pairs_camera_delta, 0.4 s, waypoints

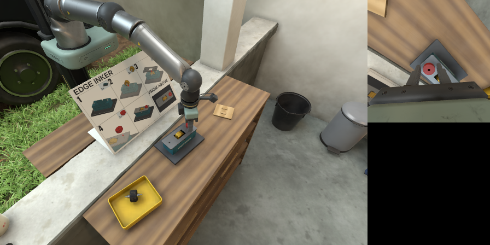R 24 7 862, 0 66 75, 12 75 -65, 40. Base. Camera 732, 0 -66 -75

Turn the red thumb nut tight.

position x=+0 y=+0 z=+0 rotation rx=+0.1 ry=-32.8 rz=-37.4 | base forward=+0 left=+1 turn_left=+0.0
